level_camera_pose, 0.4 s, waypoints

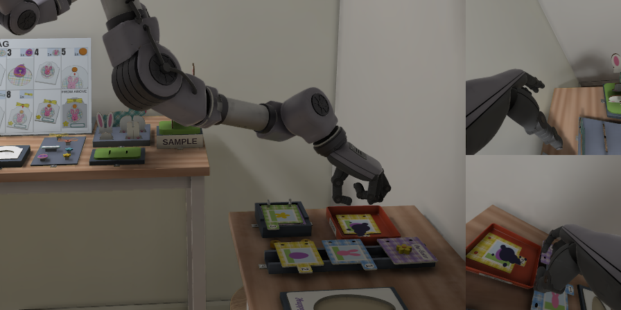R 246 527 1306, 2 100 3, 100 -1 -10, 17, tips 15 24 108, 23 69 110, 5 44 74, -11 40 66, -27 38 59. L -286 327 2130, 0 100 0, -73 0 -68, 96, tips 15 12 123, 26 -105 124, 5 -106 125, -16 -106 122, -40 -102 103. Base. Camera 609, 0 31 95, 100 0 0
R562632576502600503600499490017t500500500i500500500m500500500r500500500l500500500 L428582783500600500427500432096t500500500i500500500m500500500r500500500l500500500 B500500500

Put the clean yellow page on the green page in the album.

R537632545505600500600495493017i500499500m500500499 L428582782500600500427500432096
